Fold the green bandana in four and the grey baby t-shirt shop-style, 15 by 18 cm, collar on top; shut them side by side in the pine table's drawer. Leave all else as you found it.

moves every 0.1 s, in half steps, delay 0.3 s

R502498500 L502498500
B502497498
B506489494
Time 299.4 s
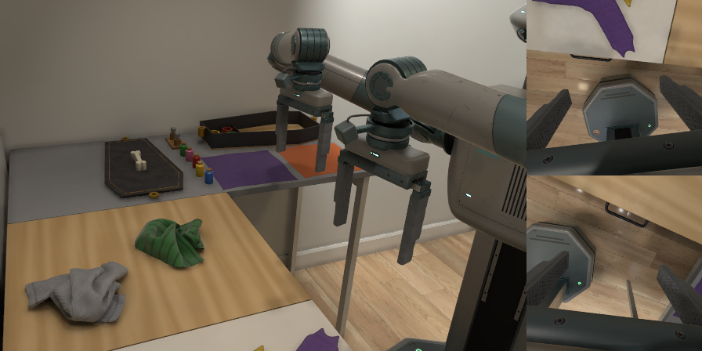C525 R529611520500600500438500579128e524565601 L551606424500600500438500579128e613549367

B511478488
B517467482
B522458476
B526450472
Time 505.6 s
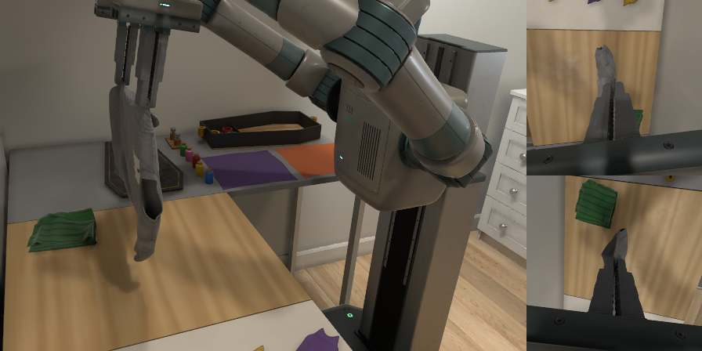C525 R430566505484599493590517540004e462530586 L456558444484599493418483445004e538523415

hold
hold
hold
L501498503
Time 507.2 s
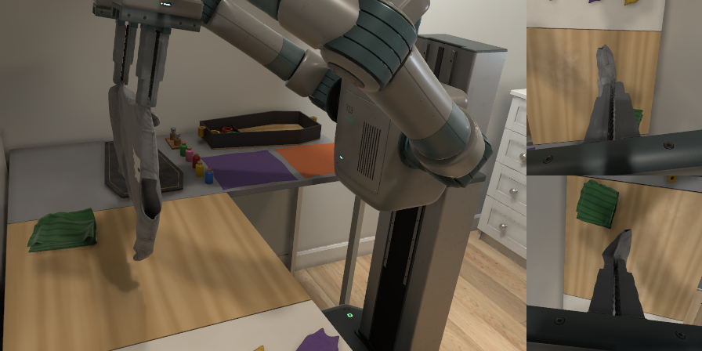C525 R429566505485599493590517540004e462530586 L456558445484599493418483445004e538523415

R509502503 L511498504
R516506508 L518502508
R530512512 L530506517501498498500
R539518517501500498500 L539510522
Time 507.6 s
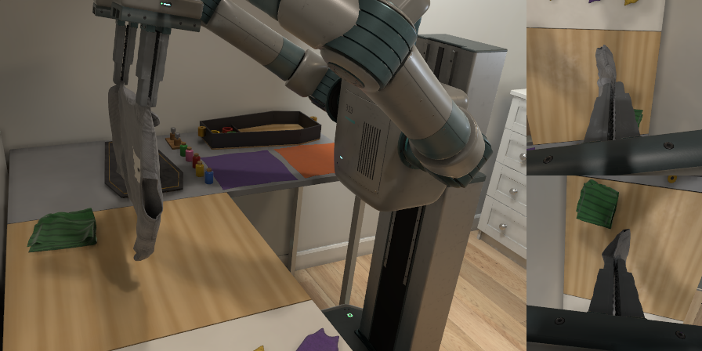C525 R430566505485599493590517540004e462530586 L456558445485599493418483445004e538523415

R542522519e497506527 L544514525
R544526521501500496500e497506527 L547516524501500496500
R544528521 L547520524
R544530521501500496500 L545522522
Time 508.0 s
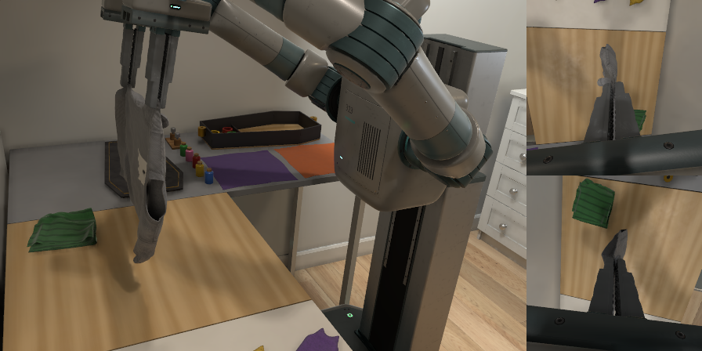C525 R435569507485599493590517540004e461531590 L462560448485599493418484445004e540523413

R542532520501500496500 L544524521501500496500
R540532518501500496500 L544526519503500497500
R542532519502500494500 L544528519504500495500e512506483
R542532519 L542532519504500495500
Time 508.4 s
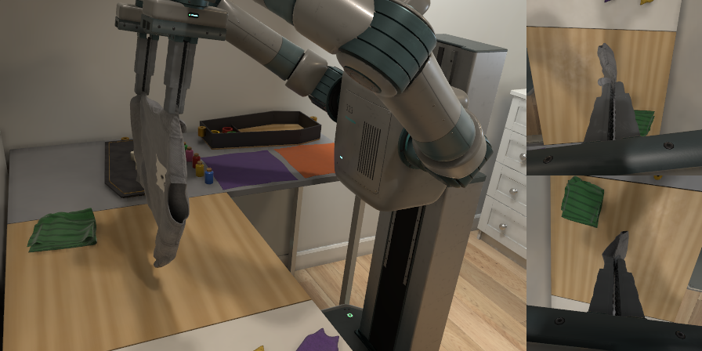C525 R441574510486599494590515540004e461532595 L468564451487599493418485445004e543524410

R542534519502500494500 L540534518502500494500
R539536517502500494500 L537536517502498494500
R533540513502500494500 L528540512502500494500
R524542510504500493500 L516542508502500494500
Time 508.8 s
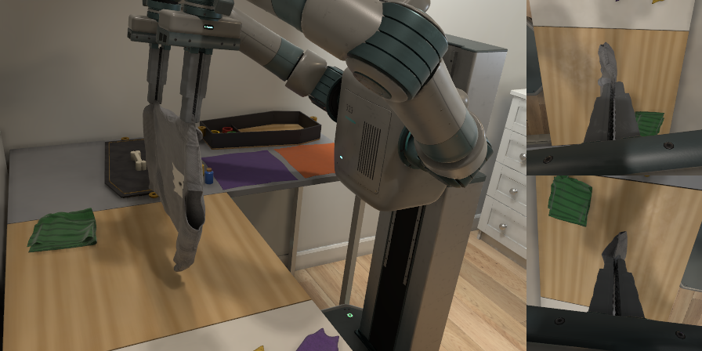C525 R448580513489599495591512540004e460534598 L475569454489599495418488445004e546524407

R508542503 L500542500504500495500
R491540495504500495500 L484538492504500495500
R476534490501500496500 L471534486
R467530485501500496500 L465530484501500496500
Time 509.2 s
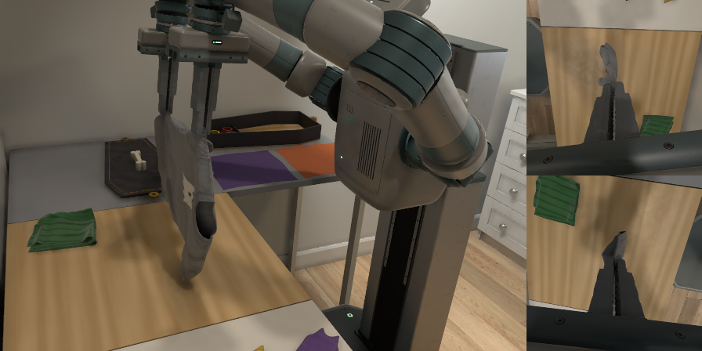C525 R451587514492600497591509540004e459537600 L477576455492600496417492444004e546527404

R463528483 L463530483
R463528483501498498500 L463528483501498498500
R463530483 L465530484
R463532483e491518478 L465530484
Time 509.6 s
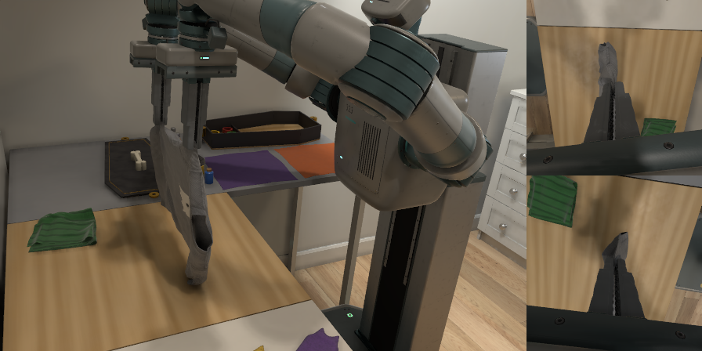C525 R445592512494600498591506540004e457541597 L471581453495600497417494444004e542531404

R463532483500500500500 L465530484500500500500
R463534483 L465532484
R465534484 L465532484
R463534485 L465532484e478518509
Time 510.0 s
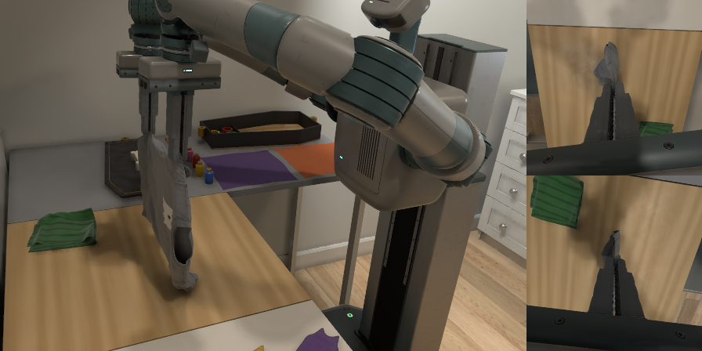C525 R440597510495600498591505541004e455544594 L466586450495600498417495444004e538535405

R463532485 L465532484
R463532485 L465532484
R465532484499500502500 L465532484499500502500
R465532484 L465532484
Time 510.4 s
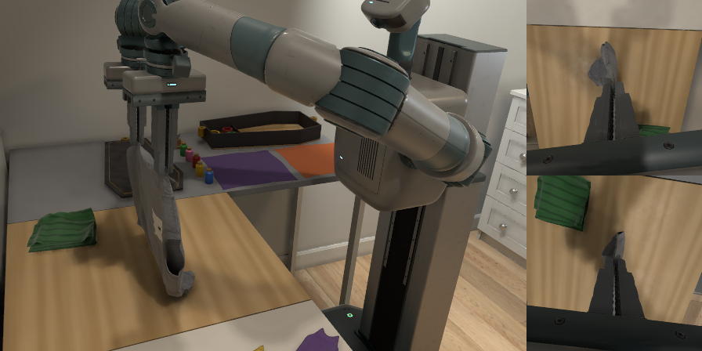C525 R433603507495600498591505540004e454547591 L459592447496600498417495444004e535538406

R465534484 L465534484499500502500
R463534483499500502500 L463532483499500504500
R463532483499500504500 L465532484
R465532484 L465532484
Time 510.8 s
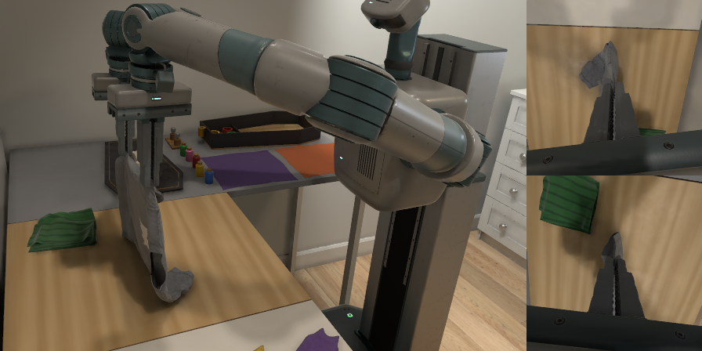C525 R428608504495600498591505540004e452551588 L454597445495600498417495444004e532541407

R470528488 L471528486
R476522490 L478520490
L487512494
hold
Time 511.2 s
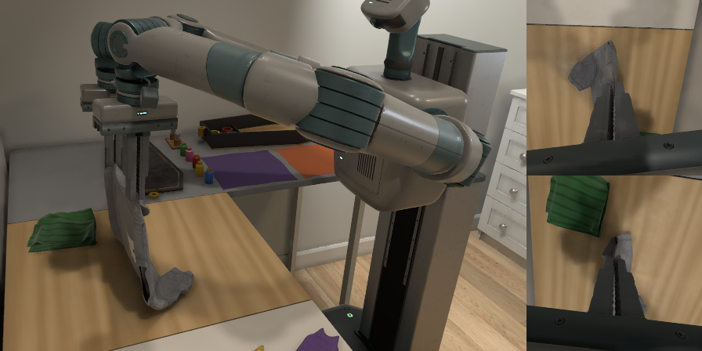C525 R422613502494600497591507540004e451554585 L448602443494600497417494444004e529545408

R500500500
L502498501
hold
hold
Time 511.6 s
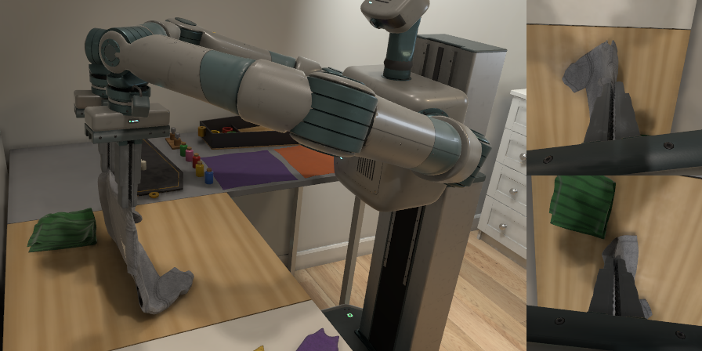C525 R420615501493600497591507540004e451555584 L446604442494600497417493444004e528546408

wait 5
R508498503 L509498505497500501500
R513498506 L516498508
R522498510499500502500 L527498513497500503500
R529498514 L537498517499500504500
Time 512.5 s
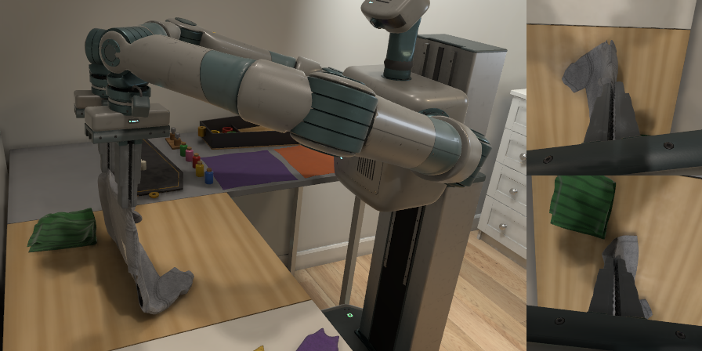C525 R420615501494600497591507540004e451555584 L446604442494600497417493444004e528546408

R535500516 L542498519499500504500
R537502517499498502500 L546500520499500504500
R535506514 L546504520498500506500
R533510515 L544508519
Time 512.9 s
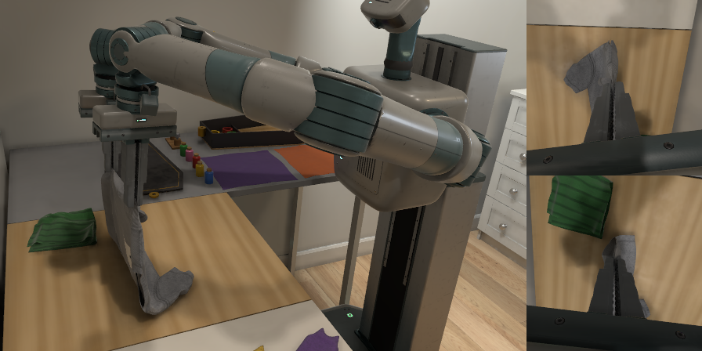C525 R423615502493600497591508540004e451555587 L450604444492600496417491444004e531545406

R533514513e500502519 L542514519498500506500
R532518513498500499500 L541520516
R530522512 L539524515498500506500
R527524513499500502500 L537528517
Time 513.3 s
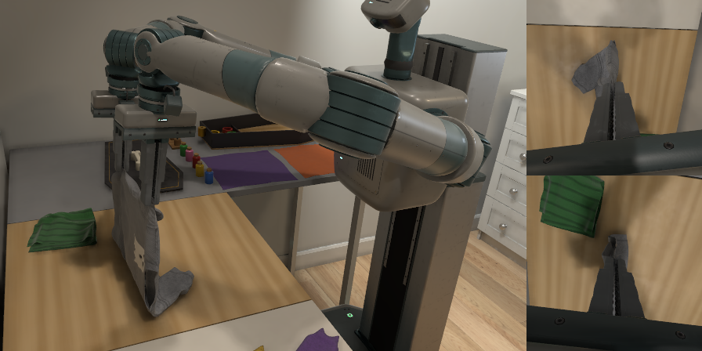C525 R429617505492600497591509541004e451555591 L458605447489599495418487445004e535544402

R528524512 L537528517498500506500
R528524512 L535530516e512504489
R528524512 L537530517499500504500e512504489
R527524513 L537528515499500504500
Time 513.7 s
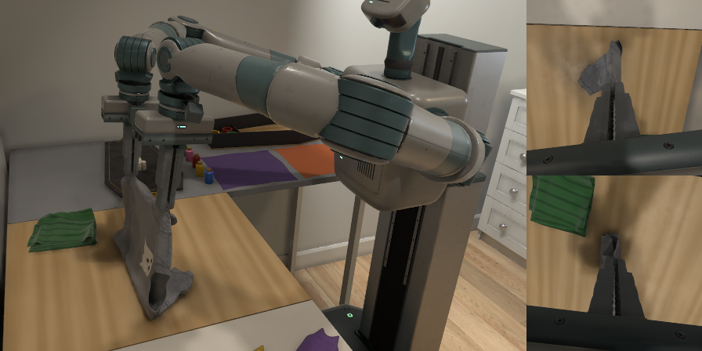C525 R433620507491600496591510540004e451556594 L463609449486599494418485445004e538545399

R527522513 L537528517499498504500
R528522512 L537528515499500504500
R530524512 L537530517
R528524512 L535530516499500504500
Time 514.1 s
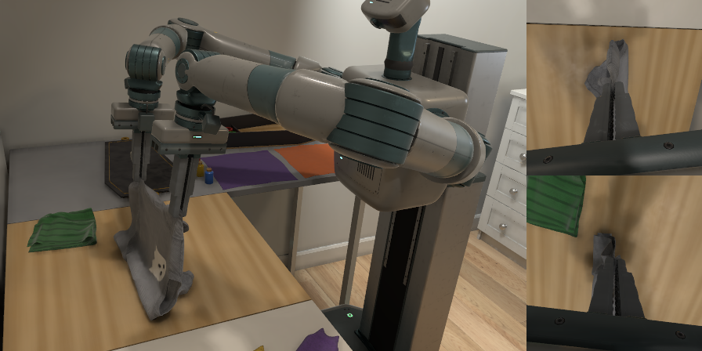C525 R437625509491599496591510540004e451558596 L469614452483598492418482445004e540545397

R528524512 L535530516
R527524513 L535530514
R527526513 L535532514497500503500
R528526512 L535532514
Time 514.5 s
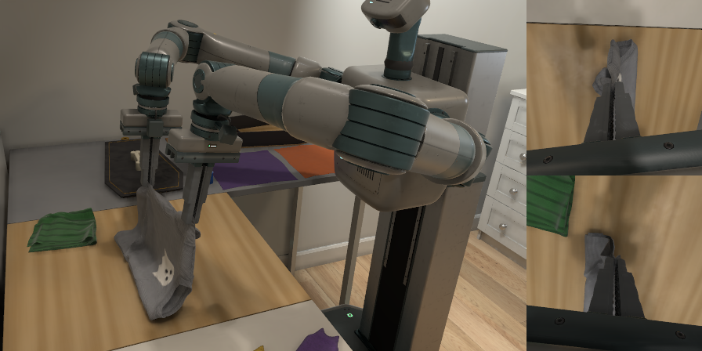C525 R441629510491599496591510541004e451559598 L474619454482598492419480445004e542547395

R526526511 L533534515499500504500
R526526511 L533534515499500504500
R526526511 L533534515
R526526511e498510506 L532534513499500504500
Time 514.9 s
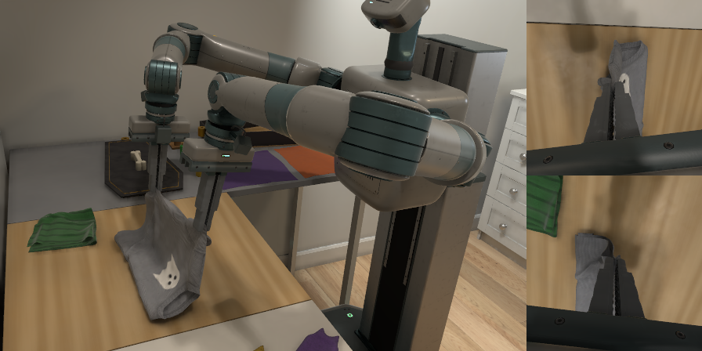C525 R445633512491600496591510541004e450561600 L479625456480598491419478445004e542548394

R526526511e498510506 L532534513
R524526510e498510506 L532536513499500504500
R524528510 L532536513
R524528510 L530536512499500504500
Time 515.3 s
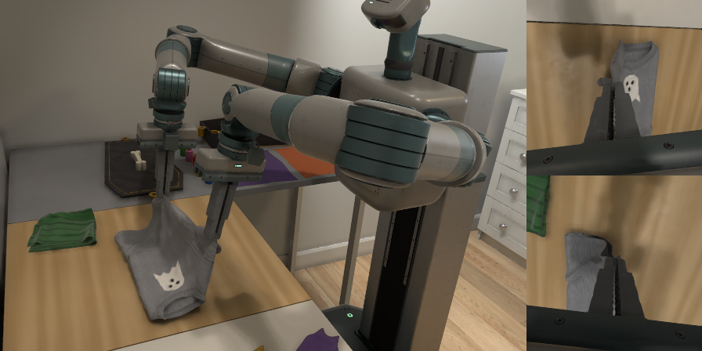C525 R449637514491599496591510541004e450563601 L484630458478597490420476445004e542551393

R524528510 L527536513499500504500e490512503
R522528510 L527538513e488514504
R522530510 L527538513499500504500e485520506
R522530510 L528538512e487526502
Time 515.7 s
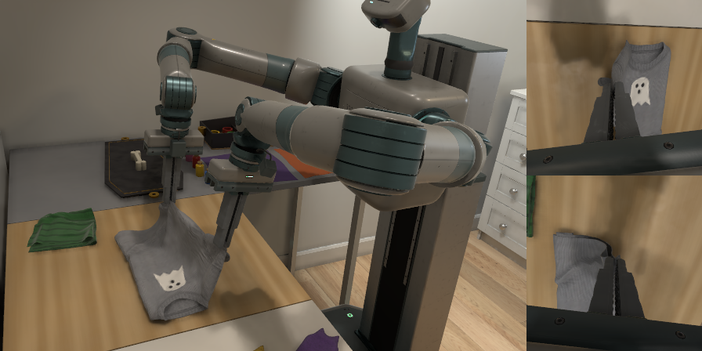C525 R452642515491600496591510541004e450565602 L488636460477597490420475446004e541553393

R522530510 L526540511499500504500e487526502
R520530509501500498500 L526540511
R522530510 L526542511
R520532509501500496500 L524540510
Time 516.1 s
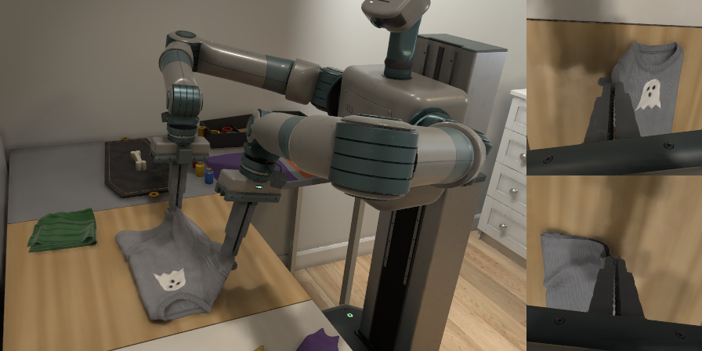C525 R456647517491599496591510541004e450568602 L492643462475596489420473446004e539556393

R520532509 L522542510497500501500
R518532508501500496500 L520542509
R518532508502500494500 L520544509499500504500
R518532508502500494500 L516542508
